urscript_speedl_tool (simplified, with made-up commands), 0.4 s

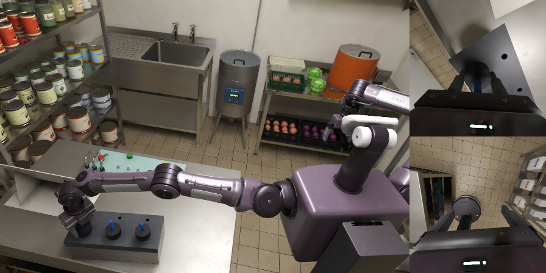R 660 755 961, 0 100 0, 100 0 7, 110. L -413 951 578, 0 100 -1, 63 1 78, 55. Base. Camera 1109, 4 63 78, 100 -6 0

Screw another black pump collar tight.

right: speedl(in_tool([0.000, 0.000, 0.000, 0.00, 0.00, 0.00]), a=5)
right: rq_move(0)
left: speedl(in_tool([-0.001, 0.002, 0.001, 0.00, 0.02, 1.97]), a=5)
left: rq_move(141)
set_base([0.000, 0.000, 0.002])
